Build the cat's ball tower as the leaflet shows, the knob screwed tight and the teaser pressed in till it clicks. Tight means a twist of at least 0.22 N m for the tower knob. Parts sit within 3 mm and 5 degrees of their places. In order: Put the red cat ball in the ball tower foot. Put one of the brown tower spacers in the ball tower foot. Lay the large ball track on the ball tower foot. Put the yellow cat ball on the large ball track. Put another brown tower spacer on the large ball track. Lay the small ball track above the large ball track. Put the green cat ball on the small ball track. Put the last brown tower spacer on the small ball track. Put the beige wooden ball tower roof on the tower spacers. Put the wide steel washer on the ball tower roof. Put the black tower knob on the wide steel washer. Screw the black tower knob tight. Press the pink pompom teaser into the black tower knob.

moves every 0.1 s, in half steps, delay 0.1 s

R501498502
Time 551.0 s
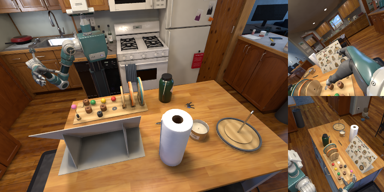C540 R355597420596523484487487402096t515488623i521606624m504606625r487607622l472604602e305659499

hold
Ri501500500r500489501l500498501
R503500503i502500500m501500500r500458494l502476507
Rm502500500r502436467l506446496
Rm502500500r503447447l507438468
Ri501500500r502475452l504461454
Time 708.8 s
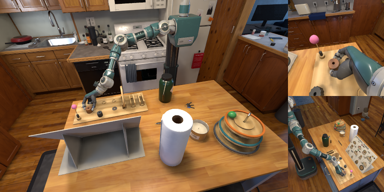C540 R396659413485577438402499522037t515519624i524572625m506571625r490540565l479539559e454578504

Ri499490498r500500497
Rt502522495i499487497m499488496r500500497l501501497
Rt502521495
Rr500500497
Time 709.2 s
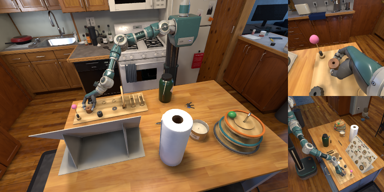C540 R396659413485577438402499522035t515521624i524571625m506570625r490540562l479539556e454578504

Rt502522495m500490497r500500497l500500498
R502496501
R506484498498498501500i498488497r500501497l500500498
R511470495496496501500
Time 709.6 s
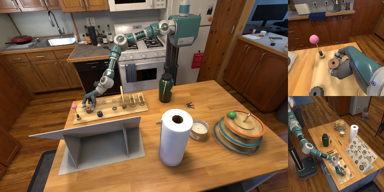C540 R396659413485577438402499522035t515520624i524571625m506570625r490540559l479540553e454578504

R522456483494492502500
R537450471492486500500r499501499l500501499
R556448455490478501500
R566446446487474499500
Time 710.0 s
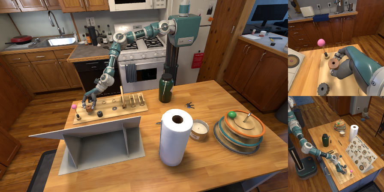C540 R400652409488575435401499516035t515520624i524571625m506570625r490541557l479540552e453574505

R577450443485472500500r500502499l500501499
R582450444485470500500
R587452447485470500500
R588452450485470500500
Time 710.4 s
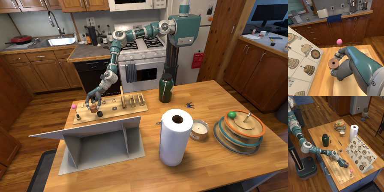C540 R417640395504568427400499495035t515520624i524571625m506570625r490543556l478542551e452571506

R591456456488470501500
R594458459488470501500
R597460460489470499500
R600462464489470499500
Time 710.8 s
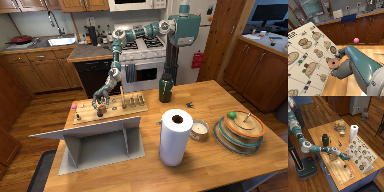C540 R434633387517562424403498477035t515520624i524571625m506570625r490543556l478542551e452571506

R601464467492470500500
R604466471492470500500
R605466475494472500500
R606470479494472500500
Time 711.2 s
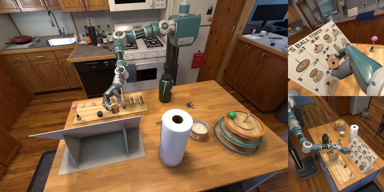C540 R458625378535557426411496455035t515520624i524571625m506570625r490543556l478542551e453573503

R607470480496472499500t503522495
R607474482496470499500
R608476484498470499500e511510474
R608478486498472499500
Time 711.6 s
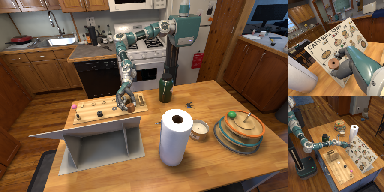C540 R477620374548555432420495440035t516520624i524571625m506570625r490543556l478542551e454575501

R611474488499474498500
R612480491501474498500
R609478490501474498500
R612480491504474499500
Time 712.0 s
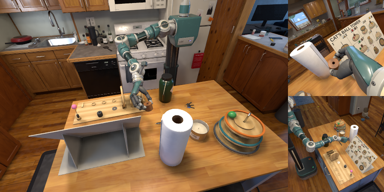C540 R503615371562555444435496424035t516520624i524571625m506569625r490543556l478542551e459579493

R612478491504474499500
R612478491504476499500e530502452
R611476490506478498500
R611476490506478498500
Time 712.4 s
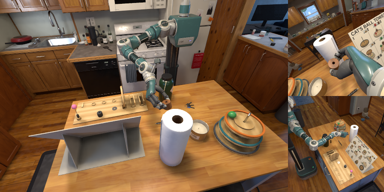C540 R523611369570555455447498415035t516520624i524571625m506569625r490543556l478542551e463580485

R613476487506478498500
R610476486506480500500
R612472485506482500500
R612474485504484501500e560496441
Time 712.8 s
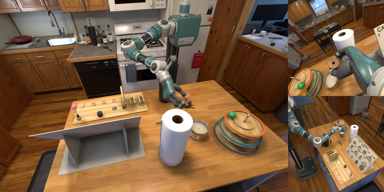C540 R546607366576557469461503408035t516520624i524571625m506569625r490543556l478542551e472581474

R612474483505488503500
R612476483504488505500
R614480483504490505500
R614484483504492507500
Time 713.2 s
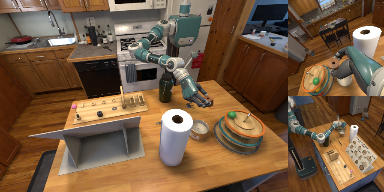C540 R569602363578559479470506405035t516520624i524571625m506569625r490543556l478542551e486580462

R614486485503494510500e594482449
R615490487501496512500
R613498489500498515500
R610506492499500519500
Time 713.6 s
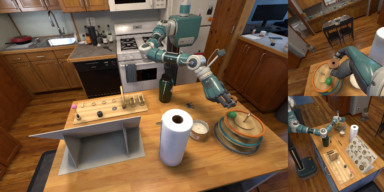C540 R592599359575565484475506403035t516520624i524571625m506569625r490543556l478542551e505577452

R601514497499502519500
R587518500499504519500
R566526504498504515500
R547530505497504513500e557494496
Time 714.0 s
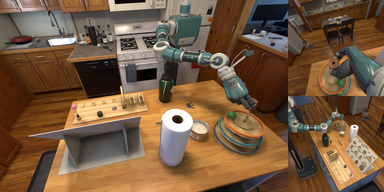C540 R614603357564575483473502404035t516520624i524571625m506569625r490543556l478542551e529575446

R526534505e534504501
R514526504499502504500
R505520505
hold
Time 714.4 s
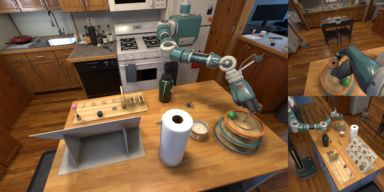C540 R618608357561577482472500404035t516520624i524571625m506569625r490543556l478542551e533576446

hold
hold
R499502504499500504500
R497508503498500509500
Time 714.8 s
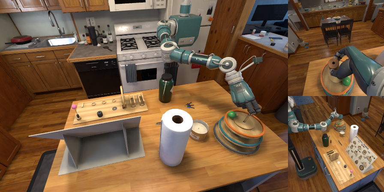C540 R618609357560578482471500404035t516520624i524571625m506569625r490543556l478542551e533576446

R497514505498500509500
R499518504
R501520504
R501522504
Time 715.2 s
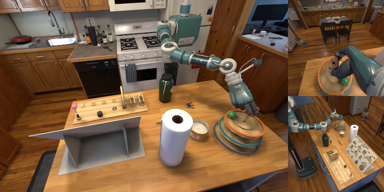C540 R617613357556580481471498404035t516520624i524571625m506569625r490543556l478542551e534577447

R503534503
R502548506
R501554504
R501552504t501522494i498487497
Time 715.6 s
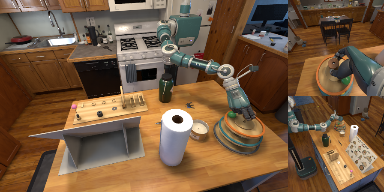C540 R617621357556580481472497404035t516520624i524571625m506569625r490543556l478542551e535581447

R501538504
R501524504e509504502
Re506498500
R501500504
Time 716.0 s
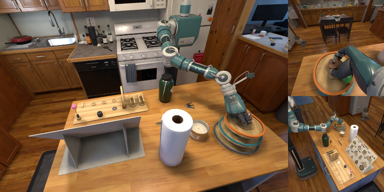C540 R617628357557580481472497404035t515520624i523571625m506570625r490543556l478542551e536584448

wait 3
Rt501517497i499490498m500493498
Rt500506499i499497499m500498499
Rt500499500i500501500m500501500
Rt500499500i500501500m500501500
R501496504t500498500i500502500m500502500
R499490504t500498500i500502500m500502500
R493478506t500495500i500506500m500507500r500499501l500499501
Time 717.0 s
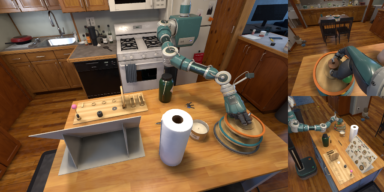C540 R617628357556580481472498404040t515518624i523573625m506572625r490543556l478542551e535584448

R488466508500498500500t500493500i500508500m500509500r500499502
R476456511501496502500t500495500r500498506l501498505
R467450516499492504500t500498500r500499504l501499504
R452448522498484509500
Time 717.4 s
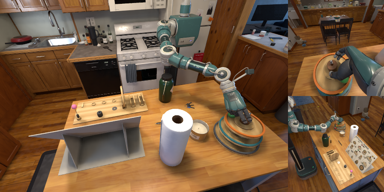C540 R615622358556581482473498404053t515512624i523580625m506580625r490541558l478540552e531582448

R441450527499476511500r500498503l501499503e428466502
R428454531498470515500r500498503
R419458535498464515500r500499503l500499503
R411466539496462516500r500500502l500500502
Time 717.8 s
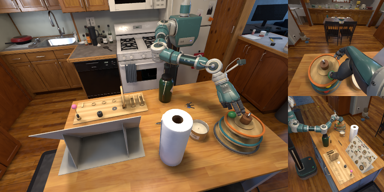C540 R602613363552585489487495401054t515512624i523581625m506581625r490539563l479539557e516576448

R408470542496462516500
R407476547496460516500r500501501
R404480550496460516500r500501501
R402484550496462514500r500501501l500500501
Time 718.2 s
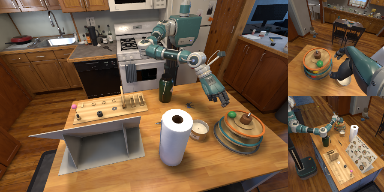C540 R583607371544590500514493401054t515512624i523581625m506581625r490539565l479539559e497572454

R400488551493462512500e424492546
R399490553493462510500
R397492554493462510500
R397494556493462510500
